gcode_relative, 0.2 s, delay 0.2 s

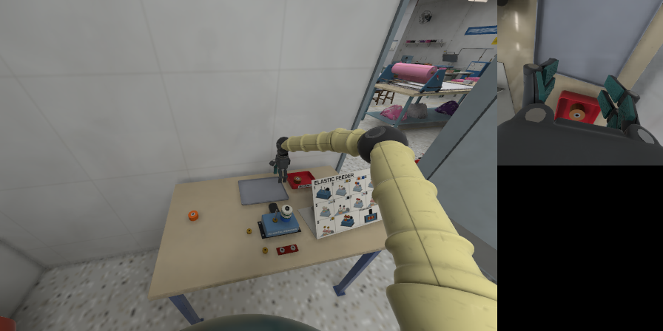R 949 -233 107, 1 -1 -100, 99 15 0, 80. Camera 138 -4 785, 81 -3 -59, -4 -100 0

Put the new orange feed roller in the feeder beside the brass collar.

G91 G1 X-18.5 Y46.7 Z-1.1
